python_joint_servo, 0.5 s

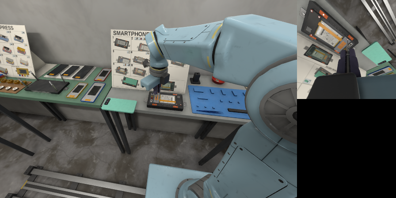R joints -32 4 1 102 -27 88 134, 386 208 104, 0 -2 -100, -80 60 -1, 7. Torso joints 257. Base. Head 8 46. Camera 20 196 426, 69 10 -72, 14 -99 0
arm.servo_j([-0.565, 0.072, 0.009, 1.784, -0.465, 1.542, 2.336])
arm.gripper.move(0.007)
torso.move(0.257)
base.move(0.000, 0.000, 0.000)
head.move(0.141, 0.802)

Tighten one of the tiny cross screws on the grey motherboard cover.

arm.servo_j([-0.542, 0.080, 0.036, 1.785, -0.465, 1.532, 1.855])
arm.gripper.move(0.000)
